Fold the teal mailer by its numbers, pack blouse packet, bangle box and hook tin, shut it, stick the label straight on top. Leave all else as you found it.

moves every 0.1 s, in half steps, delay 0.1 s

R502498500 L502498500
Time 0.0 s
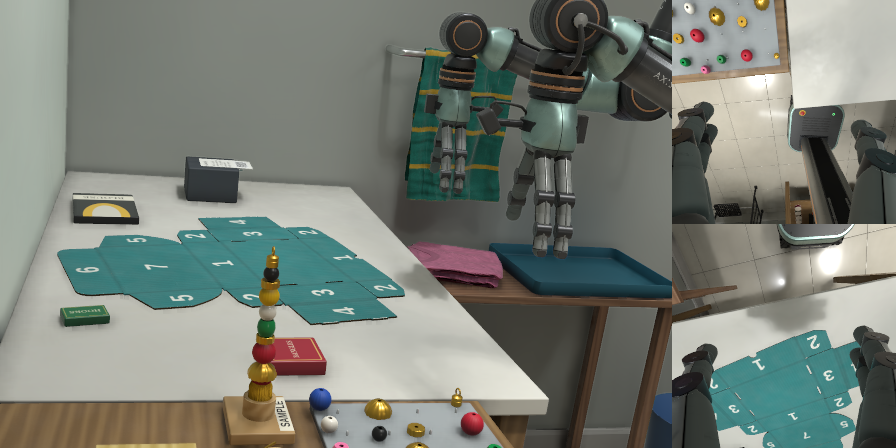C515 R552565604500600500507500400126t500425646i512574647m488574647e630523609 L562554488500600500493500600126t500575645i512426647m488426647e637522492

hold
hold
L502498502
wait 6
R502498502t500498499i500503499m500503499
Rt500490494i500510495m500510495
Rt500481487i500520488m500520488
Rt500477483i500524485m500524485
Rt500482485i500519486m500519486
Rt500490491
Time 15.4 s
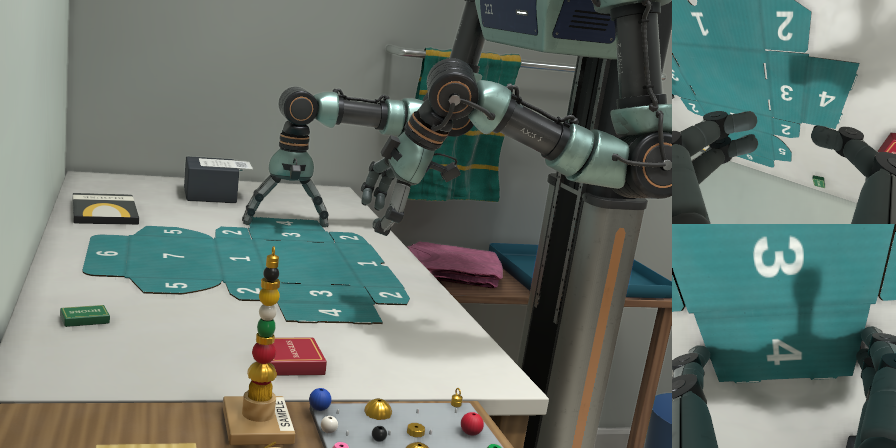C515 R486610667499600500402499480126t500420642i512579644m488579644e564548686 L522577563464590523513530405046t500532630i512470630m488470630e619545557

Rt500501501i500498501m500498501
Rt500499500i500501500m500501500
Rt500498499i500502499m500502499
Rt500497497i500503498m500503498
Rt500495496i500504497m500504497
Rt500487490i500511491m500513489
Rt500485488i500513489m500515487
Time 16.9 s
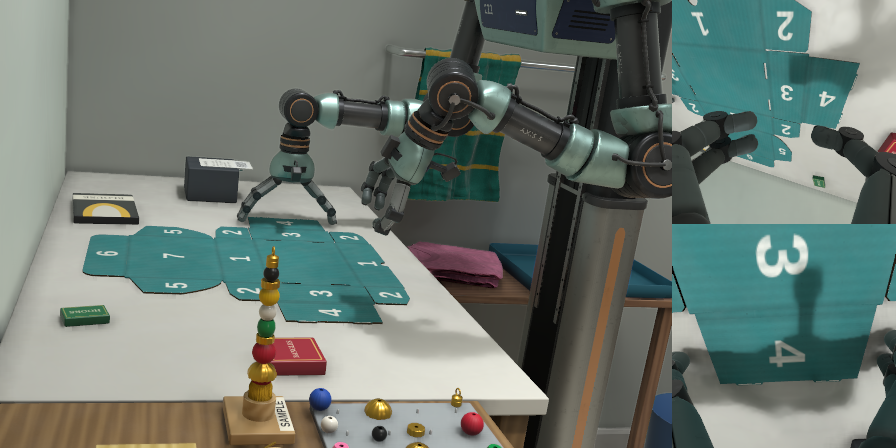C515 R486611668500600500402500480126t500406632i512592634m488593634e564548686 L522577563464590523513530405046t500532630i512470630m488470630e619545557

R502458500
R502450500
R502450500
R502458500
R502468500
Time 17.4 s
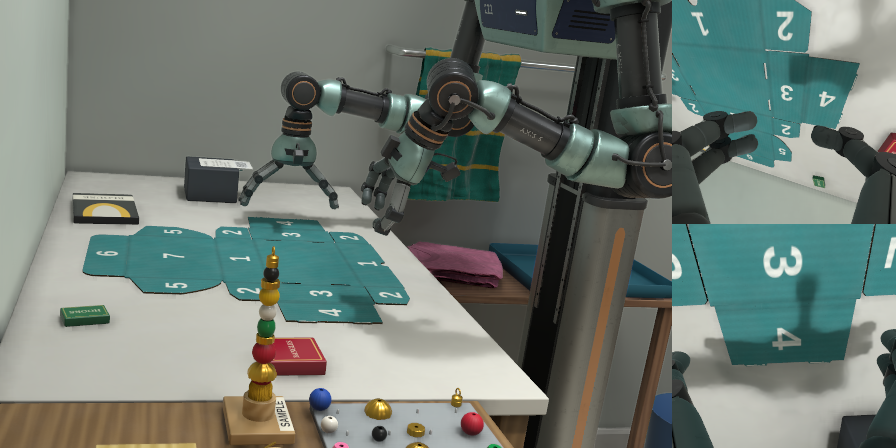C515 R486600668499600500402499480126t500406632i512591635m488593634e564548686 L522577563464590523513530405046t500532630i512470630m488470630e619545557

R502482502
hold
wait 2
Rt500501501i500501500m500499501
Rt500505504i500496503m500495504
Rt500512509i500489508m500488509
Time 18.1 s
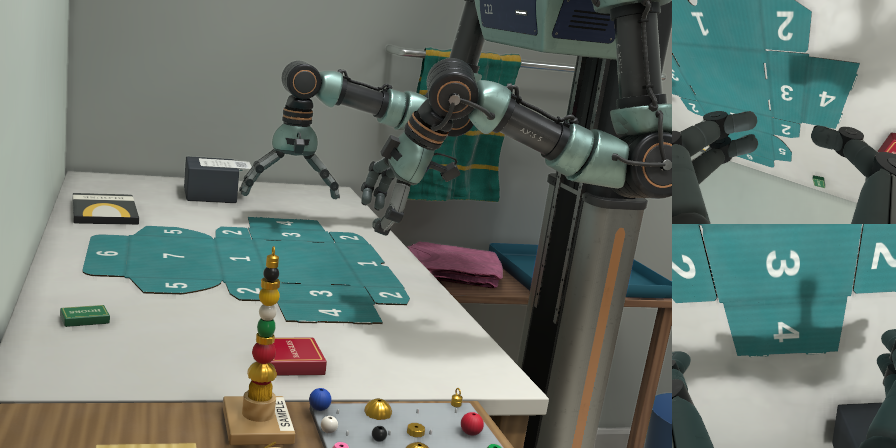C515 R486597668500600500402500480126t500407633i512592635m488593634e564548686 L522577563464590523513530405046t500532630i512470630m488470630e619545557

Rt500516511i500484511m500484511
Rt500514509i500486509m500486509
hold
hold
hold
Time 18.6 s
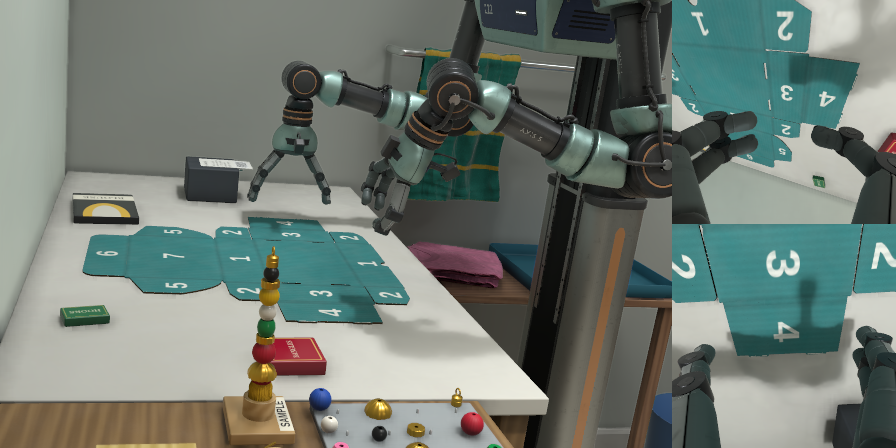C515 R486597668500600500402500480126t500424645i512575646m488575646e563548686 L522577563464590523513530405046t500532630i512470630m488470630e619545557

Rm500499500
R504498498498494502500t500508500i500491500m500491500 L504502502500500498500
R510500497496484502500t500512500i500488500m500488500 L506506505500500496500
R518502496494474499500t500511500i500489500m500489500 L505512507501500492500
R525502494494464499500t500509499i500489499m500490499 L507520507501500488500
R529504491492456501500t500507500i500489500m500489500 L509524509499500488500
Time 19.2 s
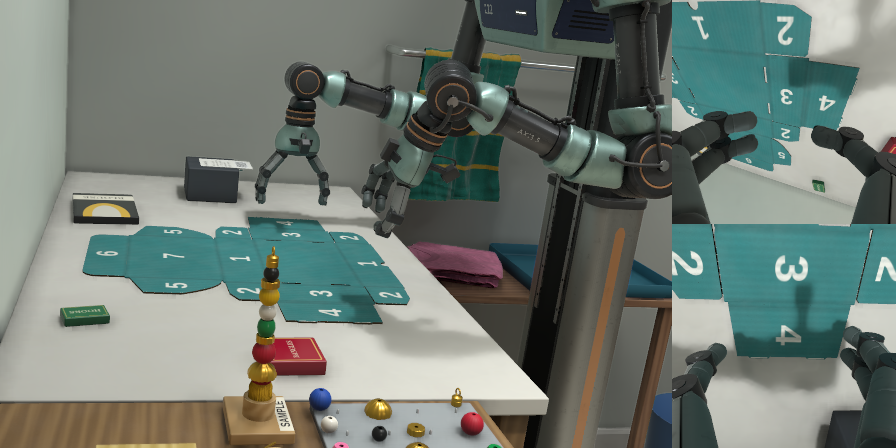C515 R489598667500600497406499466107t500437646i512561647m488561647e567548687 L523579564468592524514530405046t500532630i512470630m488470630e617546560

R529504491490454501500t500506500i500489500m500489500 L511524509499502486500
R531504491490456501500t500506500i500488499m500488500 L511524509501502486500
R529502491492454501500t500507500i500488496m500489497 L511524511501500486500
R529502491492454499500t500508500i500488490m500489492 L511524509501500486500
R529504491490456499500t500508500i500487485m500487485 L511522509501502488500
